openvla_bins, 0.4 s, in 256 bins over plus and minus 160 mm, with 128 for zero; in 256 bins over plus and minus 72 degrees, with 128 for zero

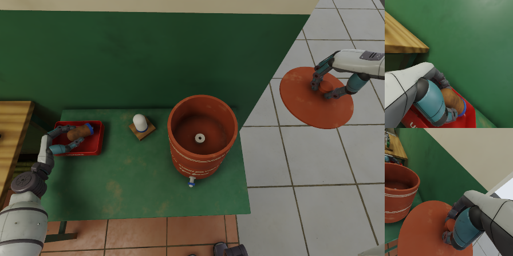R 381 -114 617, -8 37 92, -65 -72 24, 18, tips 21 37 152, 29 77 154, 6 75 154. L -505 29 919, 66 -40 64, 68 68 -28, 43, tips 21 -25 153, 29 -89 155, 5 -87 154. Camera 925, 4 -42 -91

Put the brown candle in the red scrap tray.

128 128 128 128 128 128 8 128 128 128 128 128 128 128 128 128 128 129 130 128 128 128 60 128 128 128 128 128 128 128 128 128
